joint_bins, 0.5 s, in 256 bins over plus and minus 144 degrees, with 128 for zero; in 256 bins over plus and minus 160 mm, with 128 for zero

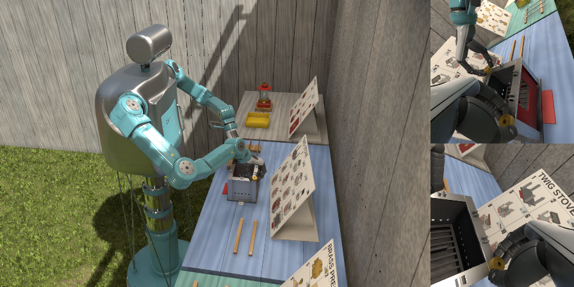R joints 53 23 -71 92 35 -60 33, 491 -29 137, -1 0 -100, 83 55 -1, 18, tips 15 31 124, 24 64 125, 6 64 124. L joints 29 45 -53 119 43 -60 7, 377 126 137, 0 1 -100, -64 77 1, 18, tips 17 -31 124, 23 -63 125, 6 -64 125. Torso joints 441. Base. Camera 613 -1352 1073, -19 85 -50, 98 20 -3

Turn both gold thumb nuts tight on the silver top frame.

123 114 133 123 105 100 165 46 127 117 130 129 134 130 128 133 130 141 123 122 111 162 117 72 46 129 139 131 129 123 129 128 122 130 128 128 128 128
